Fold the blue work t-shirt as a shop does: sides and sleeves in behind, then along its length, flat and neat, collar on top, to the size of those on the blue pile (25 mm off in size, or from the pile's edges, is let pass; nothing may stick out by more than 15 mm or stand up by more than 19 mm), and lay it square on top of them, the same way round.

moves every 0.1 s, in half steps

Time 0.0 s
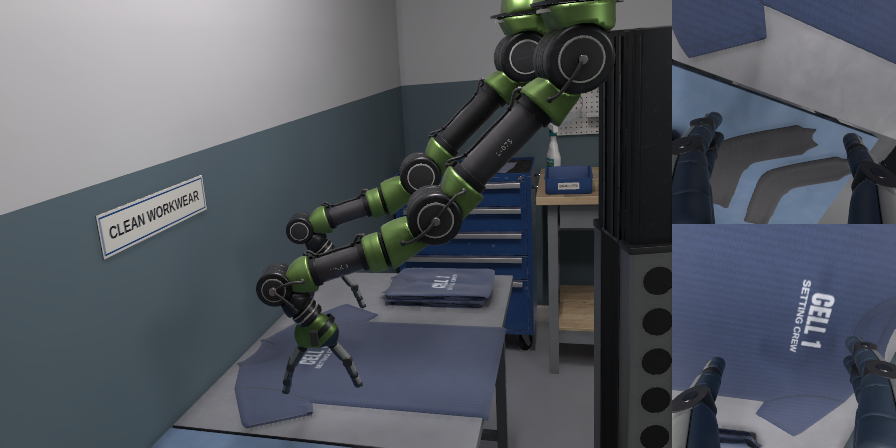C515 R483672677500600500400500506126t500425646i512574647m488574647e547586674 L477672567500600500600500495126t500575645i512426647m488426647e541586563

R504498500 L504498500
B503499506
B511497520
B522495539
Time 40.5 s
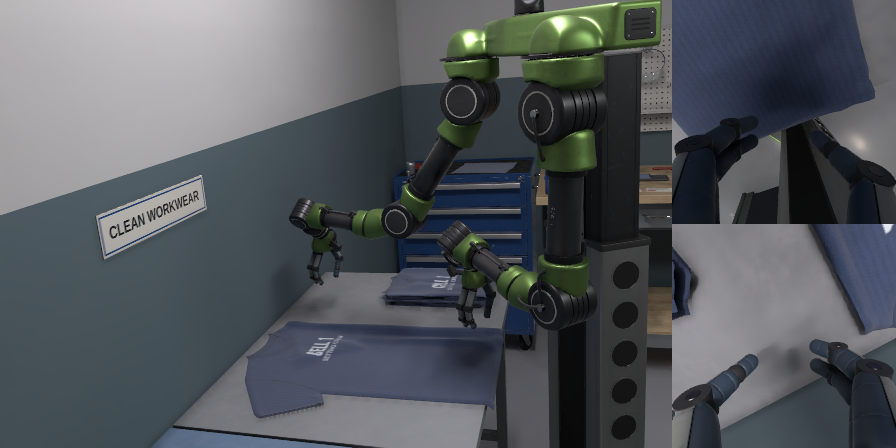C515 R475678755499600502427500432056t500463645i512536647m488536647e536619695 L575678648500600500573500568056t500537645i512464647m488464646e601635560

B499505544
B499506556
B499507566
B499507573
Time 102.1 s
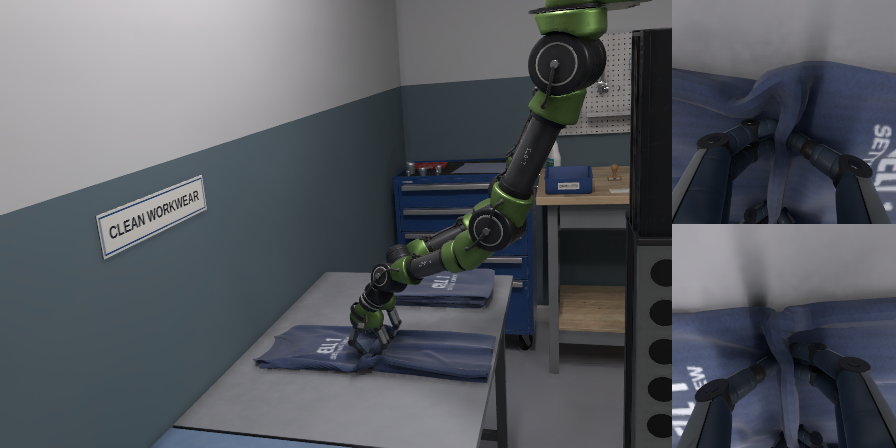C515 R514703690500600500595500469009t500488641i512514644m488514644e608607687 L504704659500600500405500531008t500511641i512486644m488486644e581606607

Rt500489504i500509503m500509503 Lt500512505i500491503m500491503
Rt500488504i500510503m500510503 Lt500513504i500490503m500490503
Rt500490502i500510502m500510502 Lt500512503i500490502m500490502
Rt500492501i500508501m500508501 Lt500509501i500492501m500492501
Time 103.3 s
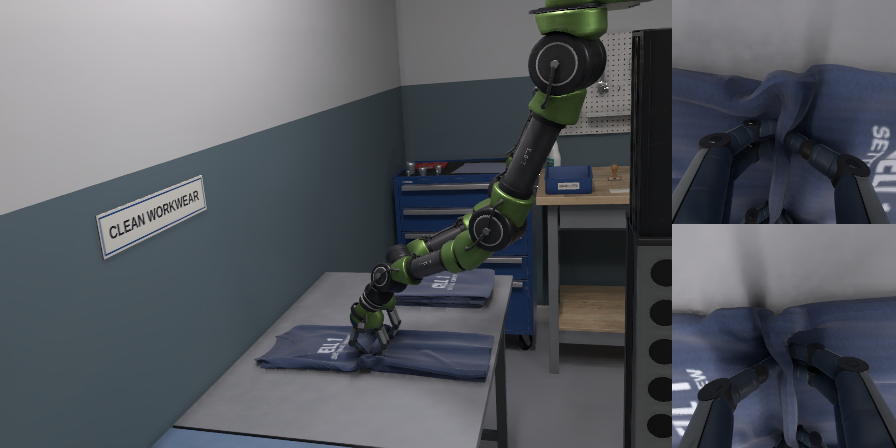C515 R514703690500600500595500469003t500492640i512511643m488511643e607607687 L504704659500600500405500531003t500508639i512488643m488488643e581606607

Rt500503500i500496500m500495500 Lt500498501i500504500m500504500
Rt500501502i500498501m500498501 Lt500499501i500503500m500503500
Rt500503500i500496500m500496500 Lt500496499i500505499m500505499
Lt500496499m500504499
Rt500508498i500492498m500492498 Lt500491496i500509497m500508497
Rt500507498i500493498m500493498 Lt500489496i500510497m500509497
Rt500513494i500488495m500488495 Lt500482491i500516493m500516493
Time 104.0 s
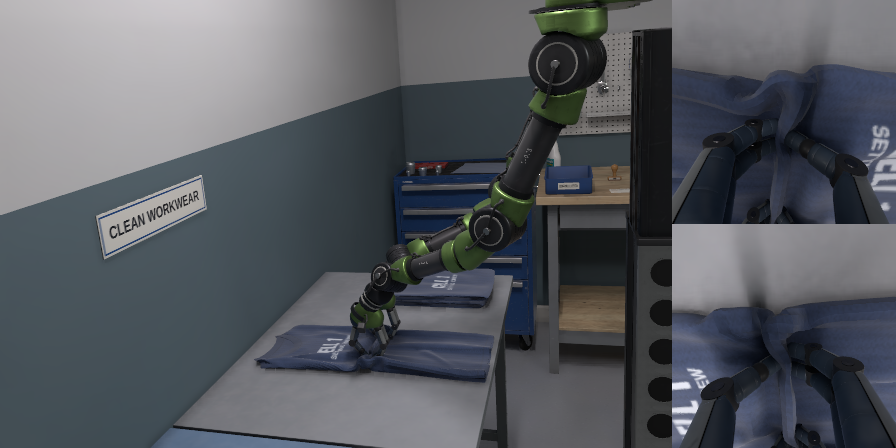C515 R514703690500600500595500469002t500491642i512511645m488511645e608607687 L504704659500600500405500531002t500508642i512489645m488489644e581606607

Rt500514493i500487495m500486495 Lt500481490i500517493m500517493
Rt500520489i500482492m500482492 Lt500478487i500520490m500519491
Rt500521488i500481491m500481491 Lm500519491
Rt500523486i500479490m500479490 Lm500519491
Rt500524486 Lt500478487
hold
Rm500479489
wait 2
R496494502 L496494500
R490488504 L490488502
R484480506 L484480504500500502500
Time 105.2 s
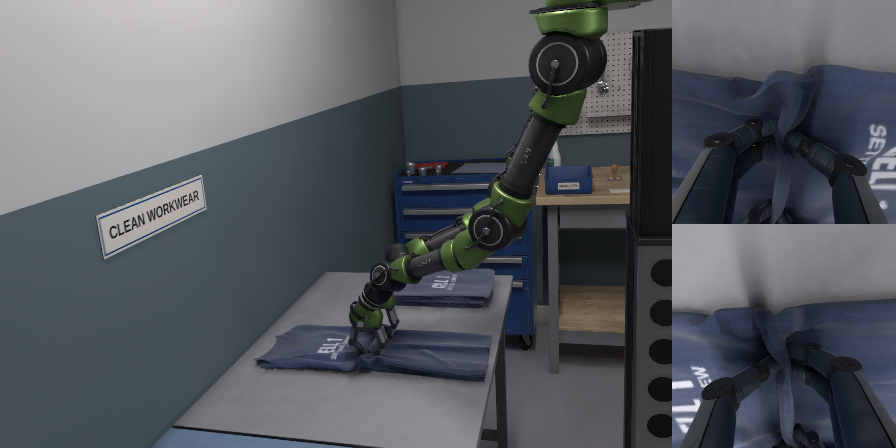C515 R513702690500600500595500469001t500491642i512510645m488509645e607607687 L503703660500600500405500531001t500508641i512489644m488491644e581606607

R480474506502500502500 L480474506i500521491m500519491
R480470506 L478468508
R478466508 L476466508t500477487i500521490
R476462508500500502500 L476464508500500502500
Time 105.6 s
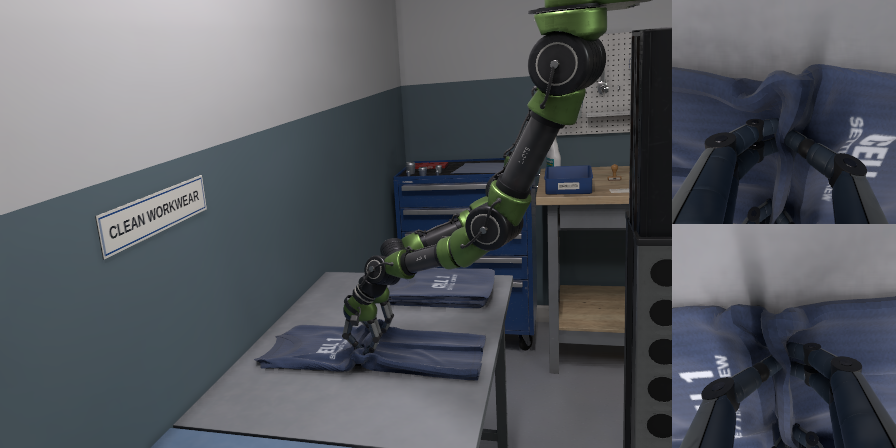C515 R510699691499600500595501469001t500491642i512510645m488509645e606607687 L500699661500600500405500531001t500508642i512490645m488491644e579605608

R472460510 L474462508
R470460510500500502500 L470460508502500502500t500477486m500519490
R468458512 L470458510502500502500i500521489
R470458512 L468456510
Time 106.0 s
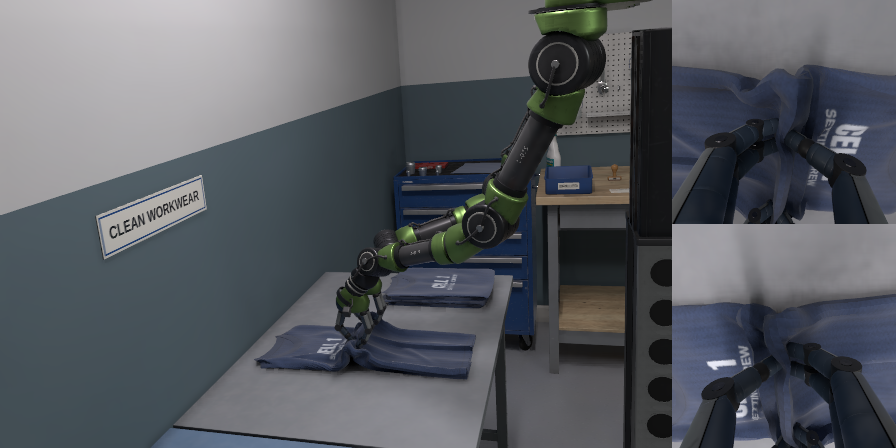C515 R504692693498600500595502469001t500491642i512510645m488509645e604605688 L495692662499600501405498531001t500508642i512490645m488491644e577604609

R470456512502500502500 L468456510
R468456510 L468456510500500502500
R468454510 L470456510
R470456510500500502500 L468456510500500504500
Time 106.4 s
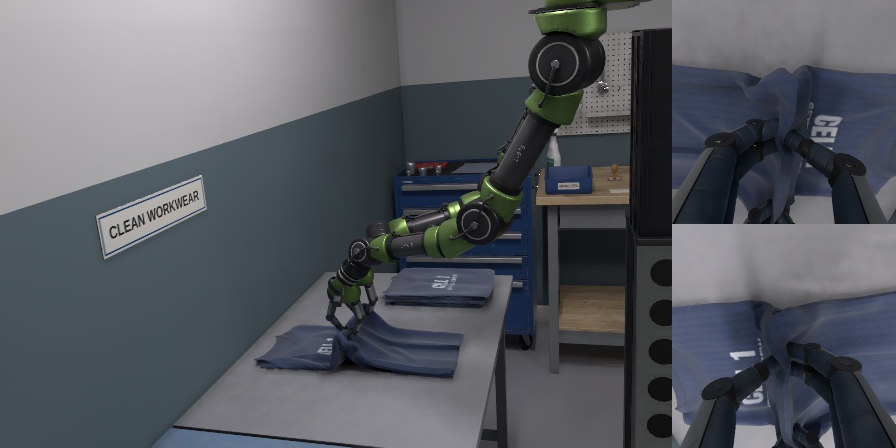C515 R499685694498600501595503469001t500491642i512510645m488509645e601604688 L489685664498600501405498531001t500508642i512490645m488491644e575603610

R470458510500500502500 L470456508
R470458510 L470458508
R470458510502500502500 L470458508502500502500
R472460510 L472462508
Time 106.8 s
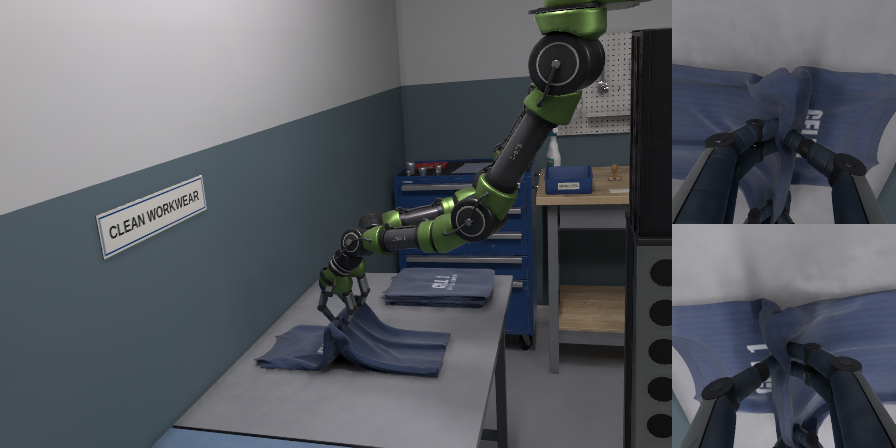C515 R494679696497600501595503469001t500491642i512510645m488509645e597602689 L484679666497600501405496531001t500508642i512490645m488491644e572601611

R474462510500500502500 L474464508
R476464508500500502500 L476464508500500502500
R480468508 L478466508
R482470506 L482472506500500502500
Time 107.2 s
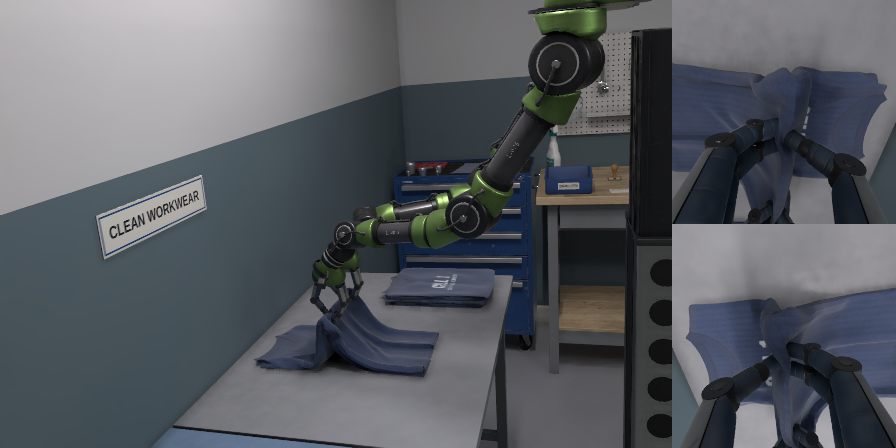C515 R490673698496600501595504469001t500491642i512510645m488509645e594600690 L480674667496600502405496531001t500508642i512490645m488491644e569599613

R484474506500500502500 L484474504
L490482502
R496490502
hold
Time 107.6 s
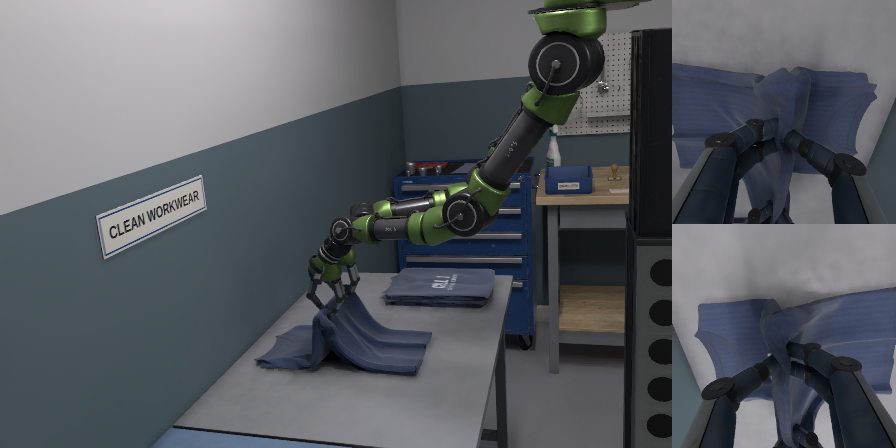C515 R488671698495600501595505469001t500491642i512510645m488509645e593599690 L478671668495600502405495531001t500508642i512490645m488491644e568598613

Rt500524485
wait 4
R498494500 L498494500
R494488502502500502500 L492488502500500502500
R488482504 L488482504
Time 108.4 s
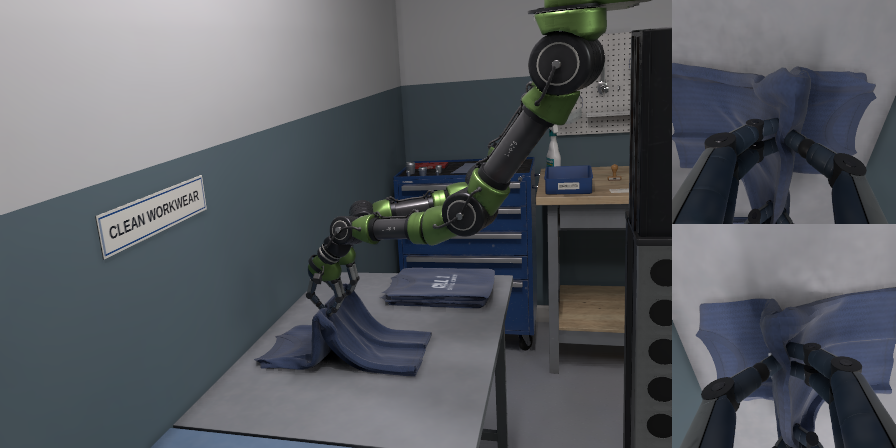C515 R487670698495600501595505469001t500491642i512509645m488509645e592599690 L477671668495600502405495531001t500508642i512490645m488491644e567598614

R486478506 L484478504
R482476506500500502500 L482476506502500502500
R482474506500500502500 L480474506
R480474508500500504500 L480472506502500504500
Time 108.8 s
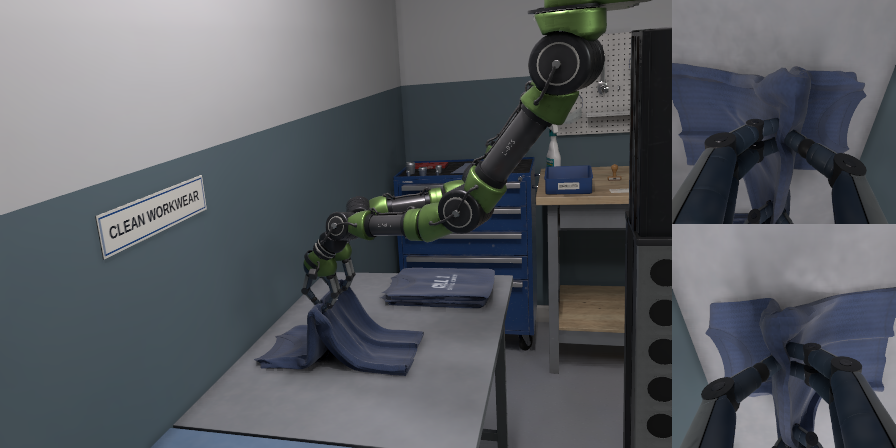C515 R485667699494600502595506469001t500491642i512509645m488509645e590598690 L474668669494600502405494531001t500508642i512490645m488491644e565596615

R478470508 L478470506
R476468508 L476468508
R474466508502500504500 L474466508500500504500
R474466510 L474464508
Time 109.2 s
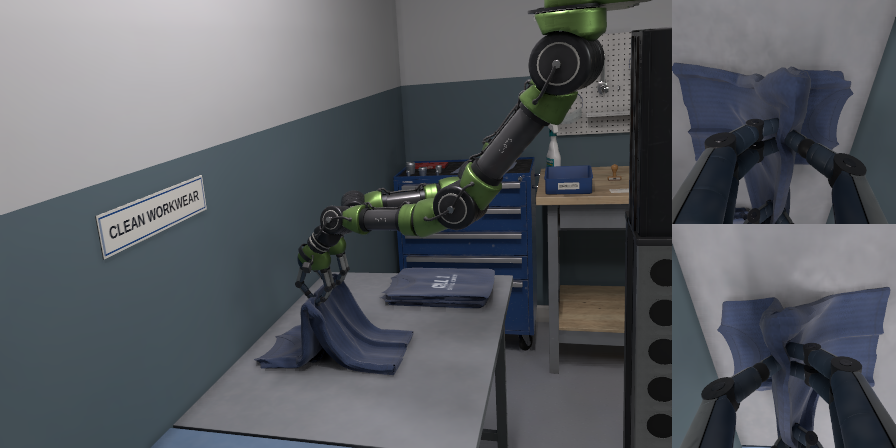C515 R480663701493600502595508469001t500491642i512509645m488509645e587595691 L470663670493600503405492531001t500508642i512490645m488491644e563594616

R472464510502500504500 L472464508500500504500
R472462510 L470460508502500504500
R470460510502500504500 L470462508
R468458512 L470458510502500504500
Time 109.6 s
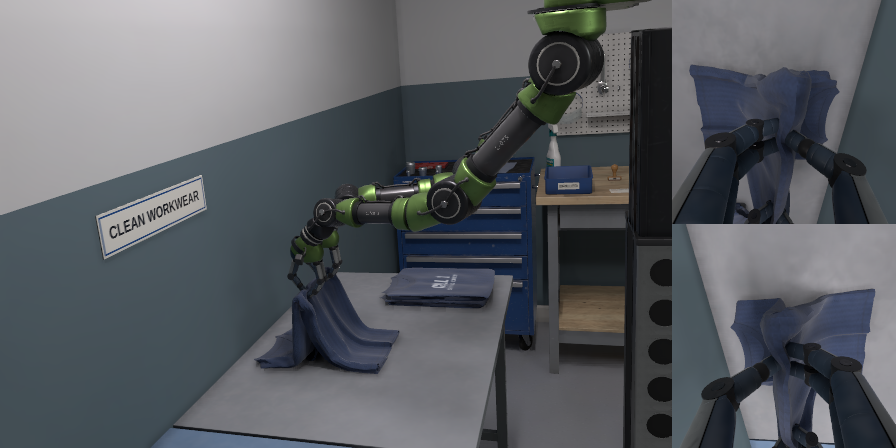C515 R476658702491600503595509469001t500491642i512509645m488509645e584592691 L466658671491600503405491531001t500508642i512490645m488491644e559591618

R468458512502500504500 L468458510
R468456512 L468458512502500504500
R468456510502500504500 L466456512502500504500
R466456510502500504500 L466456512502500504500
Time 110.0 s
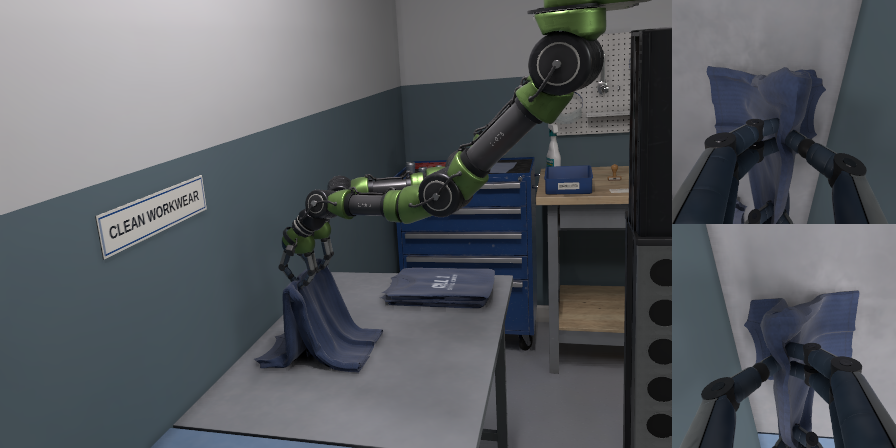C515 R470651704489599504595512470001t500491642i512509645m488509645e579588692 L460651674489599504406489531001t500508642i512490645m488491644e555586620

R466456510502500506500 L466454510502500506500
R470450510502500508500 L470450508502500508500
R478448508502500510500 L476446506502500510500
R482442506504500514500 L482442504504500514500
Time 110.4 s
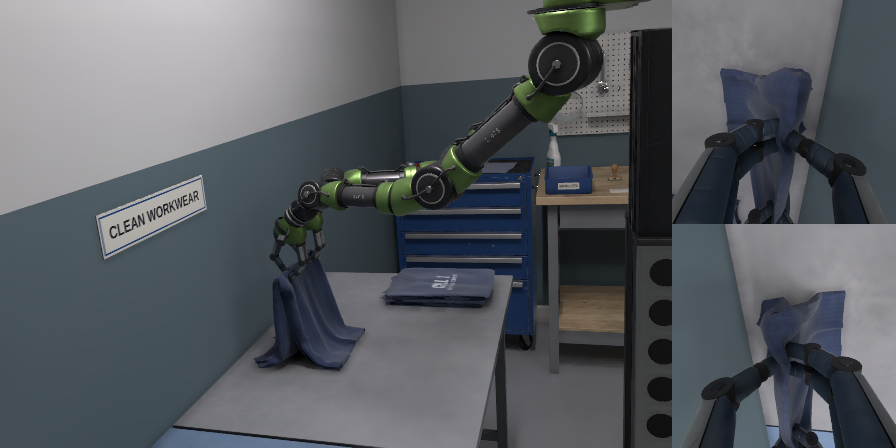C515 R464644706486599505594515470001t500491642i512509645m488509645e576585693 L454644675486599505406485531001t500508642i512490645m488491644e552583621

R488440506504500516500 L488440504504500516500
R490440504506500516500 L490440502506500516500
R490438504506500516500 L490438504506500516500i500521490
R488440504506500516500 L488440504506500516500
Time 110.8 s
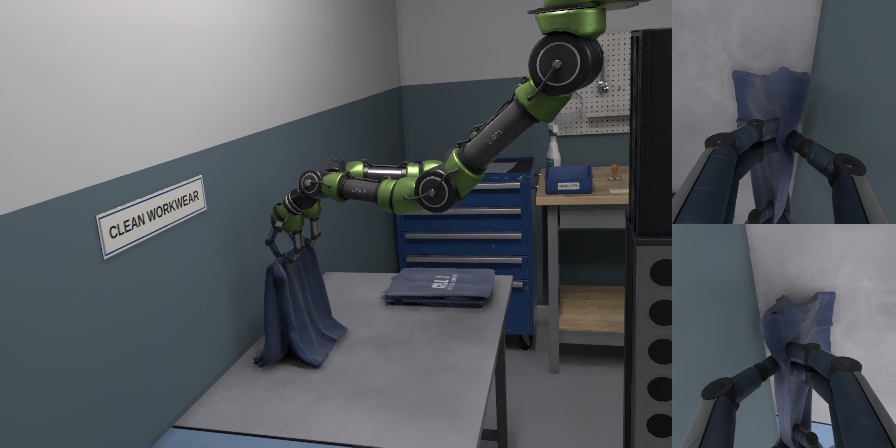C515 R462636707478597507593523470001t500491642i512509645m488509645e578587692 L452636676479597507407477531001t500508642i512490645m488491644e554585620

R490442504506500516500 L490442502506500516500
R500442500504500514500 L500442500504500514500
R514444496504500512500 L514444494504500512500
R524444492504500512500 L524444492504500512500
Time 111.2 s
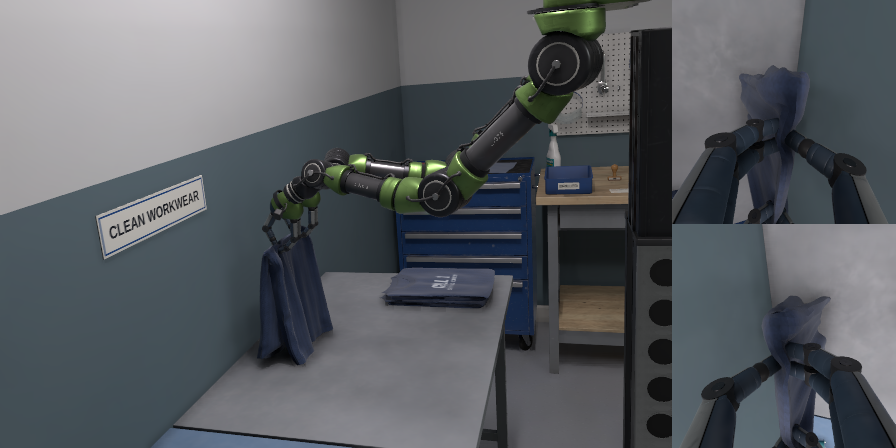C515 R460627707471595510591531471001t500491642i512509645m488509645e580589692 L450627677471595510410469530000t500508642i512490645m488491644e556587619

R528446490504500510500 L528446490504498510500
R528446490504502510500 L528446490504498510500
R528448490502502510500 L528448490502500510500
R528452492502500508500 L528454490502500508500
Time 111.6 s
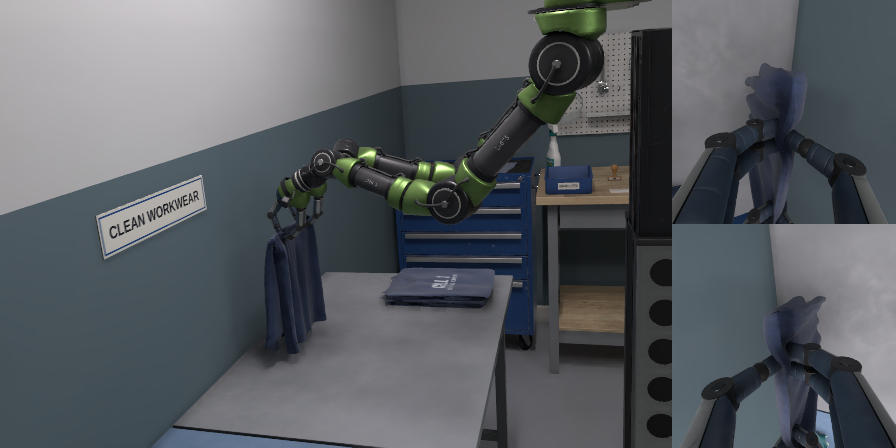C515 R464617706464593512588537471001t500491642i512509645m488509644e584593691 L454618675465593512412463528000t500508642i512490645m488491644e561592617

R530456492502500508500 L530456490502500508500
R534462490502500506500 L534462488502500506500
R538468488 L538468486
R542474486502500504500 L540472486502500504500
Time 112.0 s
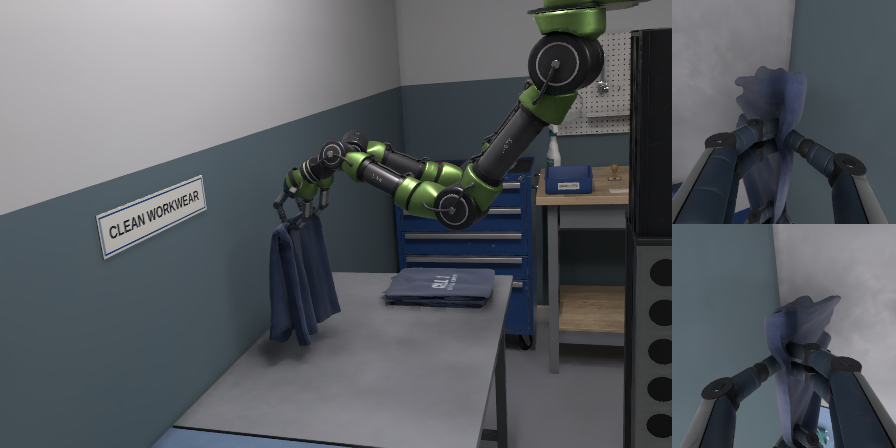C515 R468612705461591512587541472001t500491642i512509645m488509644e588596690 L458612674461591513413459528000t500508642i512490645m488491644e564595616

R540476486 L540476486
R540478486 L538476488
R536478488 L538478488500500502500
R536480490500500502500 L534480488
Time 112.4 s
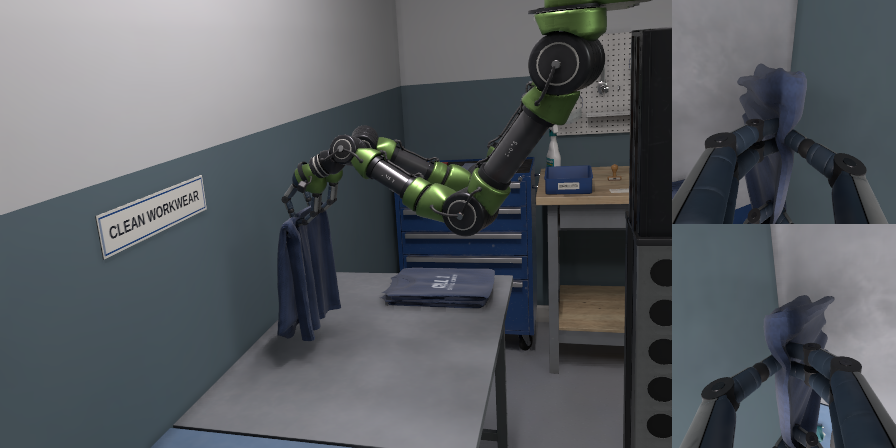C515 R475608702460591513586542472001t500491642i512509645m488509644e592599689 L465608672460591514414458528000t500508642i512490645m488491644e568598614

R532480490 L534482488500500502500
R532482490 L530482488
R528484490502500502500 L528484490
R526484492 L526486490500500502500
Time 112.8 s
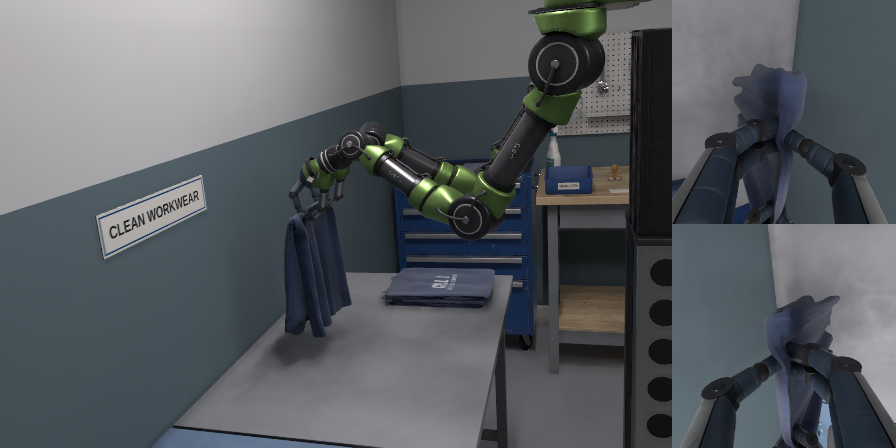C515 R480605701459590513586543472001t500491642i512509645m488509644e595601689 L469605670459590514414457528000t500508642i512490645m488491644e571600613

R522486492 L522486492
hold
R510494496
L506498498
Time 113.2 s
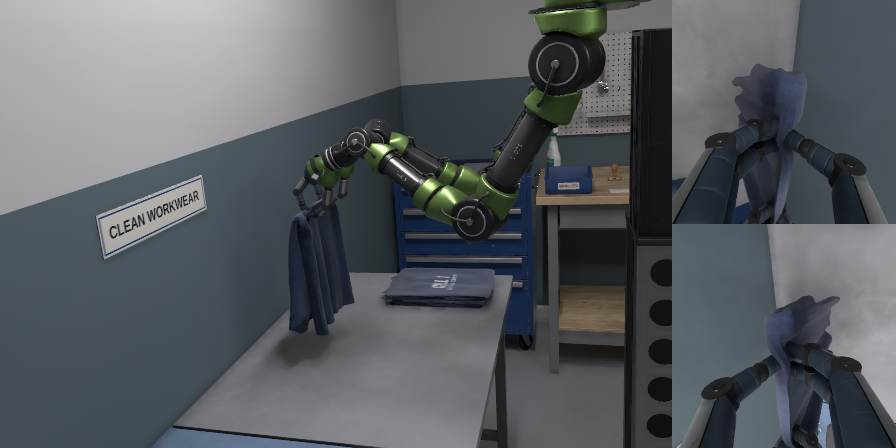C515 R482604700458590514586544472001t500491642i512509645m488509644e597602688 L472604669458590514415456528000t500508642i512490645m488491644e573601612

hold
hold
hold
hold
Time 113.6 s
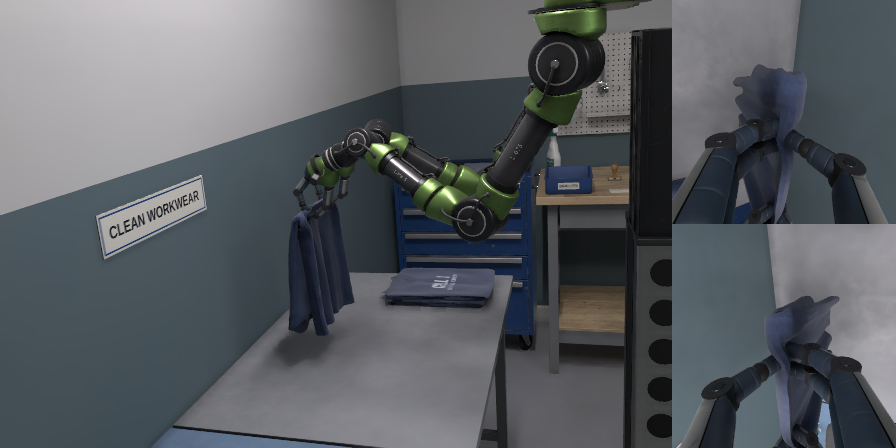C515 R482604700459590514586544472001t500491642i512509645m488509644e597602688 L472604669459590514414456528000t500508642i512490645m488492644e573601612

hold
L504496500
hold
hold
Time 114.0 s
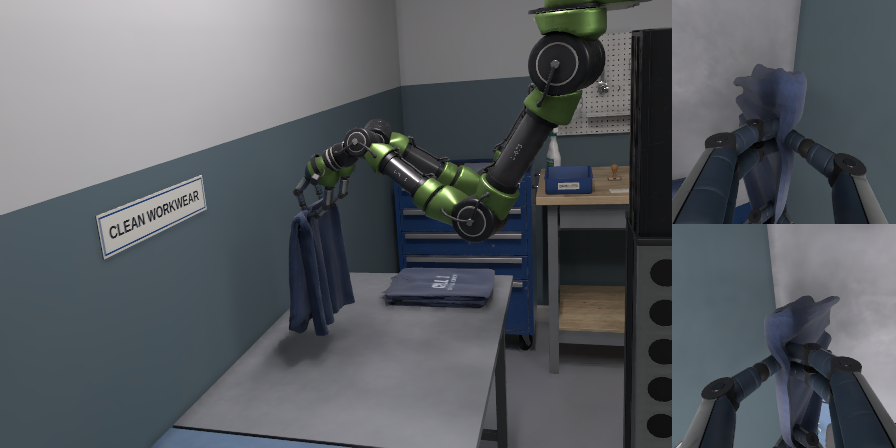C515 R482604700459590514586544472001t500491642i512509645m488509644e597602688 L472604669459590514414456528000t500508642i512490645m488492644e573601612

hold
hold
hold
B500499500
B500494500
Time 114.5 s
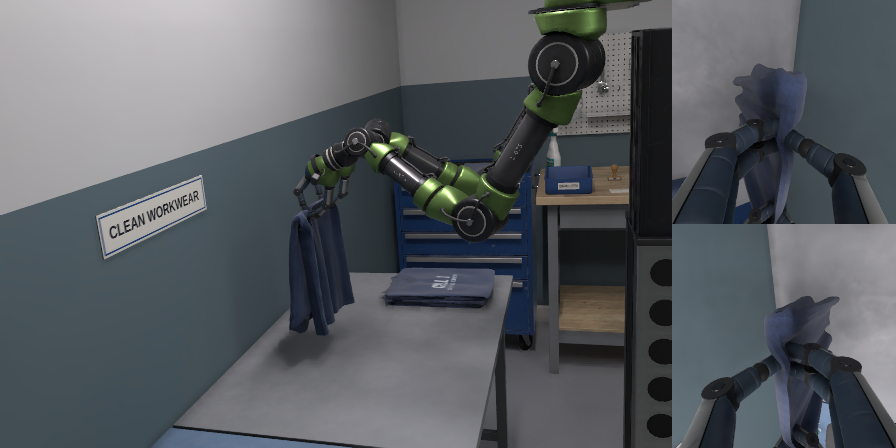C515 R482603700459590514586544472001t500491642i512509645m488509644e597602688 L472604670459590514414456528000t500508642i512490645m488492644e573601612

B500487500
B500478500
R506498508 B499470500
B499462500
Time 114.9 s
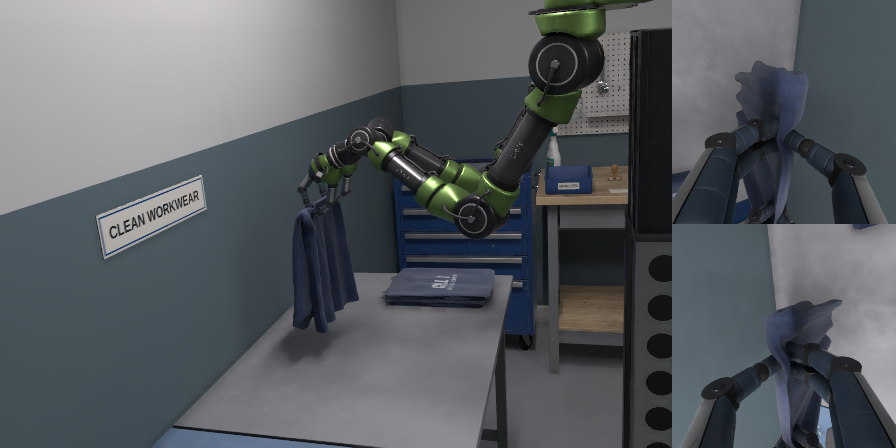C515 R485604709459590514586544473001t500491642i512509645m488509644e600602696 L475604678459590514414456528000t500508642i512490645m488492644e575601620

B499455500
B500449500
B499444500
B499440500
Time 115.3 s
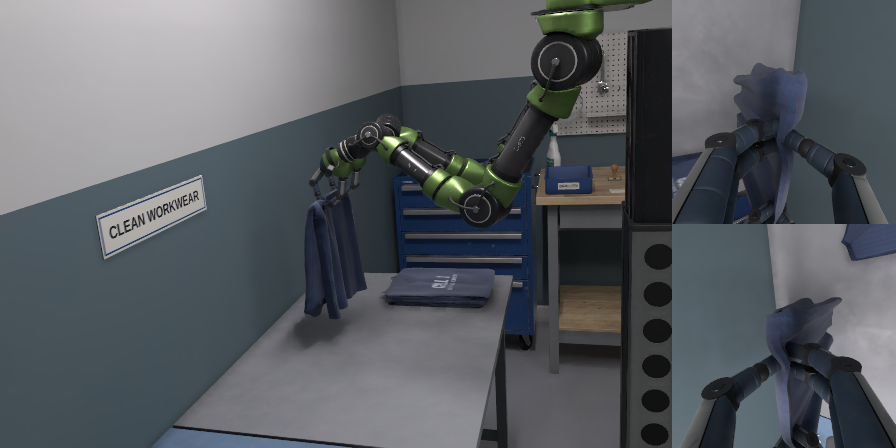C515 R492603730459590514586544472001t500491642i512509645m488509644e606602715 L482604699459590514414456528000t500508642i512490645m488492644e581601639

B499436500
B499433500
B499430500
B499430500
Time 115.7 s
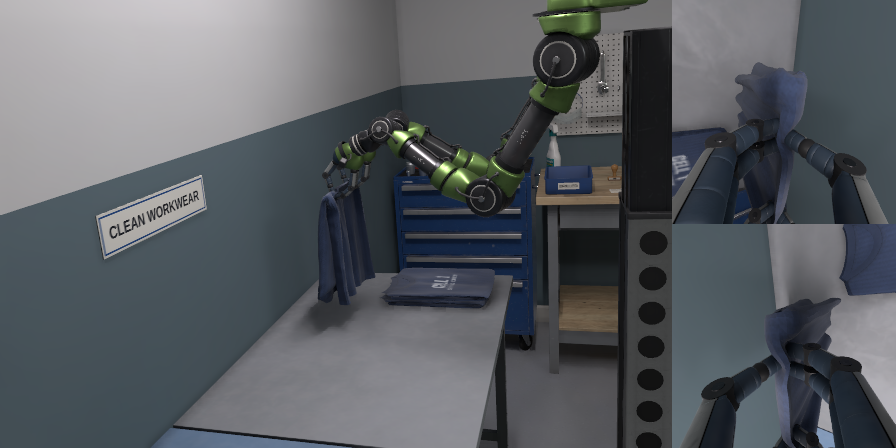C515 R501603757459590514586544472001t500491642i512509645m488509644e614602741 L491604726459590514414456528000t500508642i512490645m488492644e590601665

B499430500
B499431500
B499433500
B499437500
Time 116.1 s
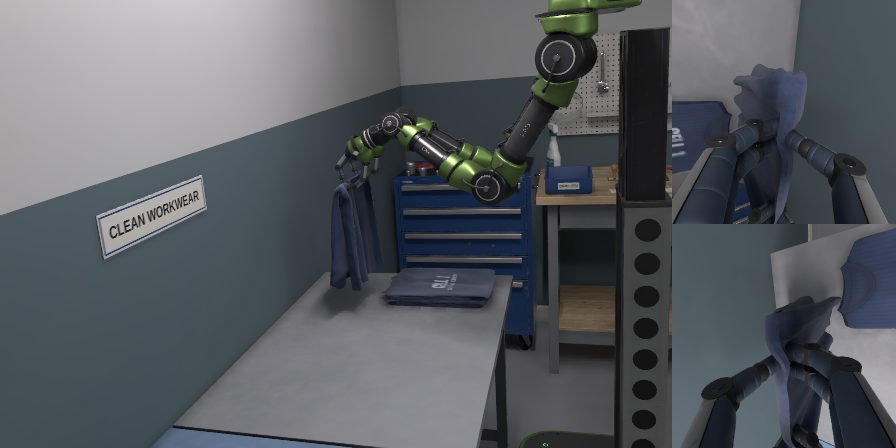C515 R509604784458590514586544472001t500491642i512509645m488509644e623602769 L499604754459590513414456528000t500508642i512490645m488492644e599601693

B499441500
B499445500
B499451500
B499458500
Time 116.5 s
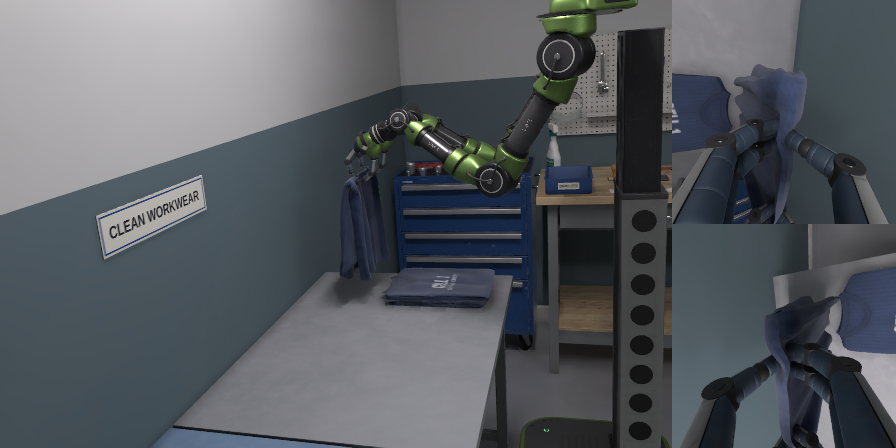C515 R516603805458590513586544472001t500491642i512509645m488509644e630602791 L506604775459590513414456528000t500508642i512490645m488492644e606601714

B500465500
B500472500
B500480500
B500488500
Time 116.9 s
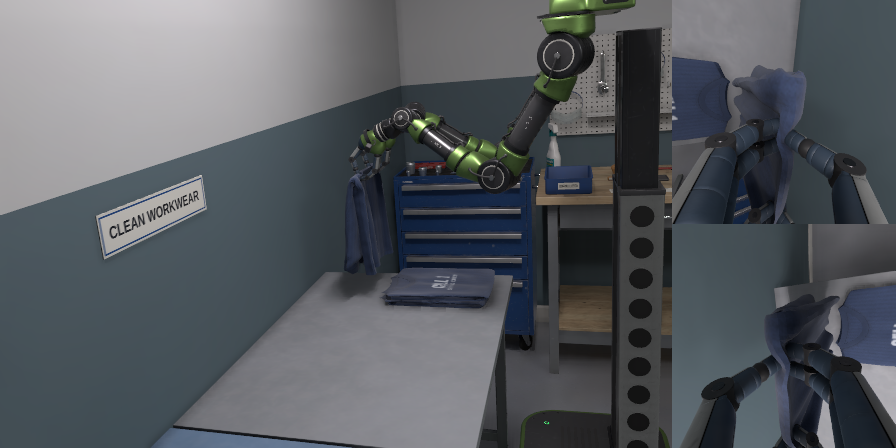C515 R519604815458590513586544472001t500491642i512509645m488509644e634602802 L509604784459590513414456528000t500508642i512490645m488492644e610601726

hold
hold
hold
hold
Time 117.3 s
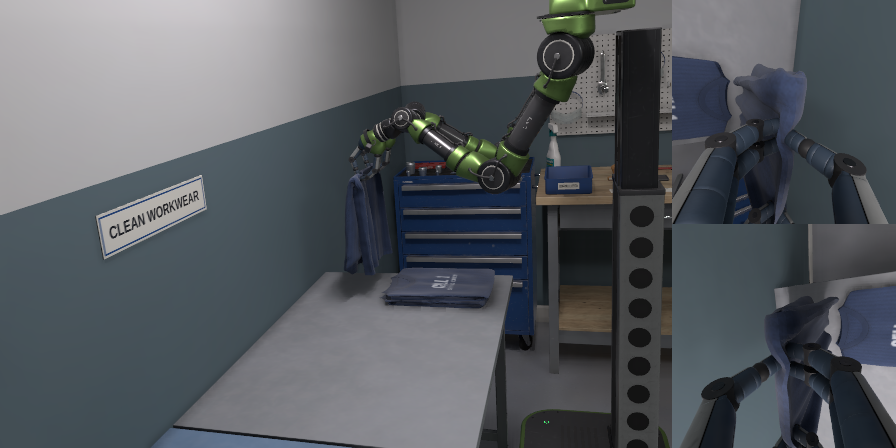C515 R519603815459590514586544473001t500491642i512509645m488509644e634602803 L509604784459590514414456528000t500508642i512490645m488492644e610601727

hold
hold
hold
L502498500
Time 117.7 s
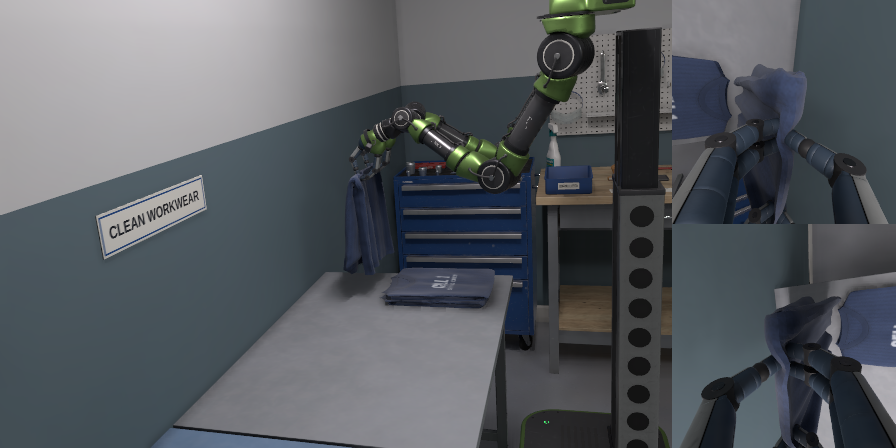C515 R519603815459590514586544472001t500491642i512509645m488509644e634602803 L509604785459590514414456528000t500508642i512490645m488492644e610601727

hold
hold
hold
hold
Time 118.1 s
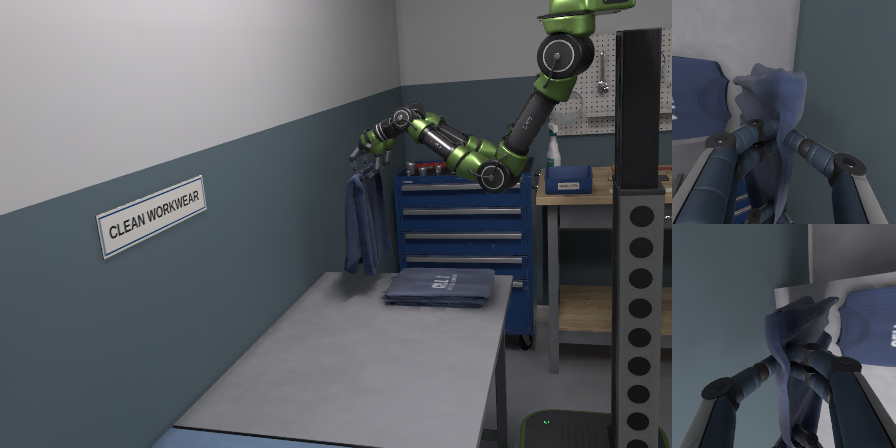C515 R519603815459590514586544472001t500491642i512509645m488509644e634602803 L509604785459590514414456528000t500508642i512490645m488492644e610601727

hold
hold
hold
hold
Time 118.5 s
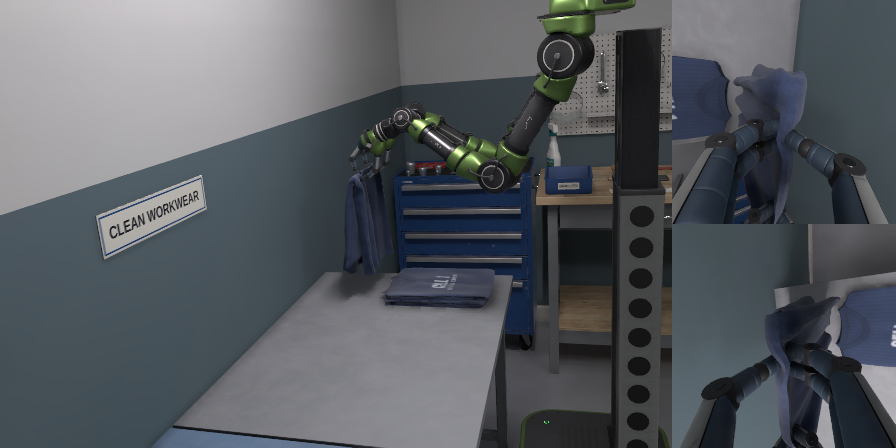C515 R519603815459590514586544472001t500491642i512509645m488509644e634602803 L509604785459590514414456528000t500508642i512490645m488492644e610601727

hold
hold
hold
hold
